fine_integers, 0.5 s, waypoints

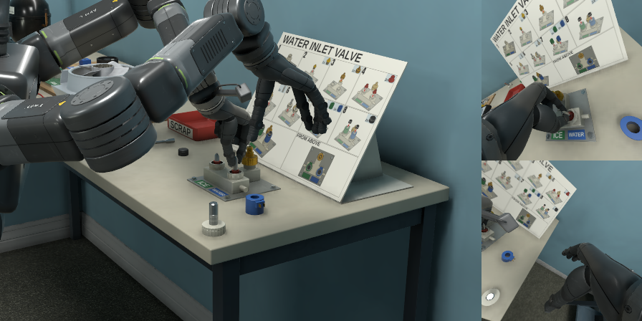R 532 -205 201, 0 0 -100, 92 38 0, 96, tips 15 -12 123, 21 106 124, 4 106 125, -13 107 122, -28 104 102. L 492 53 69, 2 3 -100, -71 -71 -4, 0, tips 15 -38 124, 16 -57 125, 6 -45 63, -10 -43 56, -22 -42 51. Camera 261 -1452 564, 15 94 -31, 99 -16 1
53236,-20538,20137,-17451,-26112,-50,9600,1495,-1203,12307,2111,10564,12424,395,10633,12532,-1254,10668,12163,-2815,10436,10223,49195,5259,6898,-28649,11889,-144,0,1506,-3755,12392,1597,-5709,12504,641,-4502,6280,-990,-4312,5562,-2181,-4187,5060

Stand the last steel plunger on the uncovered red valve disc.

53278,-20541,20115,-17456,-26115,-34,9600,1492,-1201,12307,2112,10562,12425,393,10631,12533,-1256,10666,12164,-2816,10434,10224,49186,5278,5859,-28650,11896,-129,38,1702,-4944,11962,1803,-4559,12046,636,-4506,6275,-1023,-4256,5573,-2142,-4188,5053
